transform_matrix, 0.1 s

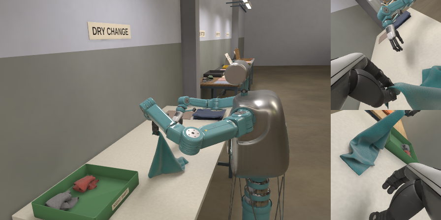R 529 -111 934, 2 5 -100, 31 95 6, 54, tips 15 12 124, 21 81 125, 4 81 125. L 527 240 1064, 5 -16 -99, -30 94 -17, 0, tips 14 -35 125, 21 -50 125, 2 -49 126. Base. Camera -5 1443 1539, 35 -90 -26, -93 -35 -5
right matrix: -0.951 0.308 0.021 0.529 0.308 0.950 0.052 -0.111 -0.004 0.056 -0.998 0.934; gripper: 0.054; thumb: 0.015 0.012 0.124; index: 0.021 0.081 0.125; middle: 0.004 0.081 0.125
left matrix: -0.952 -0.303 0.052 0.527 -0.307 0.938 -0.160 0.240 0.000 -0.168 -0.986 1.064; gripper: 0.000; thumb: 0.014 -0.035 0.125; index: 0.021 -0.050 0.125; middle: 0.002 -0.049 0.126
base: 0.000 0.000 0.000

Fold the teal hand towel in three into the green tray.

right matrix: -0.951 0.308 0.021 0.529 0.309 0.950 0.051 -0.111 -0.004 0.055 -0.998 0.934; thumb: 0.016 0.012 0.124; middle: 0.004 0.081 0.126
left matrix: -0.952 -0.303 0.051 0.527 -0.307 0.938 -0.160 0.240 0.000 -0.168 -0.986 1.064; thumb: 0.019 -0.067 0.111; index: 0.019 -0.028 0.115; middle: 0.005 -0.040 0.120
